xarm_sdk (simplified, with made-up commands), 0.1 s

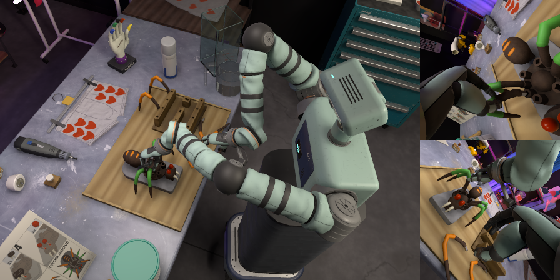R 361 -76 1185, 11 -24 -97, 97 -21 16, 35, tips 13 15 105, 20 63 105, 5 63 106. L 586 -8 1123, 1 34 -94, -100 1 0, 2, tips 13 -29 104, 13 -49 105, 5 -37 54. Base. Camera 401 546 2173, -2 -55 -83, -100 -3 5
right.set_servo_cartesian([360.9, -76.1, 1185.4, 170.7, 12.1, 76.0])
right.set_gripper_position(372)
right.move_thumb(12.6, 15.0, 104.9)
right.move_index(20.1, 62.9, 105.4)
right.move_middle(5.5, 62.9, 105.5)
left.set_servo_cartesian([585.9, -7.9, 1122.9, -179.9, 19.6, -90.7])
left.set_gripper_position(22)
left.move_thumb(13.4, -28.7, 104.3)
left.move_index(13.2, -49.5, 105.2)
left.move_middle(5.5, -37.2, 54.5)
base.move(0.0, 0.0, 0.0)

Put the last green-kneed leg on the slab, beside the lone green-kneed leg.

right.set_servo_cartesian([360.7, -75.9, 1185.5, 170.7, 12.1, 76.0])
right.move_thumb(12.8, 15.1, 104.9)
right.move_index(20.1, 62.5, 105.4)
right.move_middle(5.4, 62.9, 105.5)
left.set_servo_cartesian([586.1, -7.8, 1114.2, -179.9, 19.6, -90.7])
left.set_gripper_position(0)
left.move_thumb(13.7, -35.6, 102.3)
left.move_index(14.2, -43.2, 103.4)
left.move_middle(5.4, -37.1, 54.3)
base.move(0.0, -0.1, 0.0)
